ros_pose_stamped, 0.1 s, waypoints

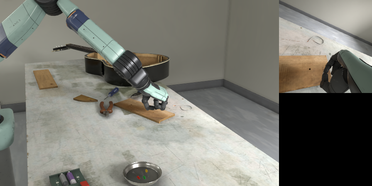R 196 619 33, -24 3 -97, 12 99 0, 0, tips 18 38 107, 19 53 108, 7 44 67, -10 41 59, -21 41 54. Camera 1204 205 473, -89 31 -32, 33 94 -1
pose: {position: {x: 0.1964, y: 0.6189, z: 0.0333}, orientation: {x: -0.062, y: -0.991, z: -0.007, w: 0.122}}
gripper: {position: 0.0000}
thumb: {thumb_x: 0.0178, thumb_y: 0.0379, thumb_z: 0.1065}
index: {index_x: 0.0193, index_y: 0.0525, index_z: 0.1076}
middle: {middle_x: 0.0067, middle_y: 0.0437, middle_z: 0.0669}
ring: {ring_x: -0.0098, ring_y: 0.0413, ring_z: 0.0595}
little: {little_x: -0.0211, little_y: 0.0407, little_z: 0.0539}

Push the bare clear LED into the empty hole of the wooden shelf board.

pose: {position: {x: 0.1635, y: 0.6290, z: 0.0147}, orientation: {x: -0.062, y: -0.984, z: -0.008, w: 0.165}}
thumb: {thumb_x: 0.0184, thumb_y: 0.0398, thumb_z: 0.1058}
index: {index_x: 0.0196, index_y: 0.0507, index_z: 0.1066}
middle: {middle_x: 0.0067, middle_y: 0.0437, middle_z: 0.0670}
ring: {ring_x: -0.0099, ring_y: 0.0413, ring_z: 0.0594}
little: {little_x: -0.0207, little_y: 0.0407, little_z: 0.0540}
